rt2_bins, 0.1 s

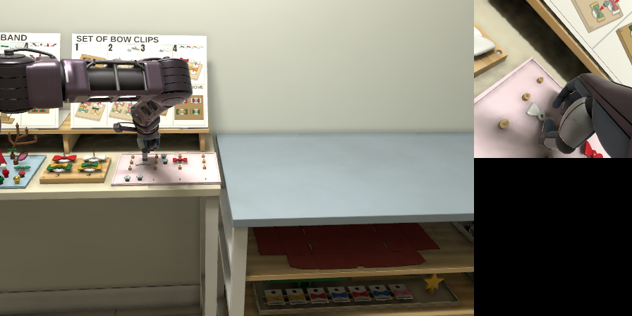R 548 -162 23, 0 -2 -100, 89 46 -1, 10, tips 14 23 90, 15 56 91, 5 36 62, -9 34 56, -18 33 50. Base. Camera -618 -817 578, 88 28 -38, 31 -95 3

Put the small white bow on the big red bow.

0 128 128 125 128 128 128 223 128 128 128 128 128 128 128 128 128 128 128 128 128 128 128 128 128 128
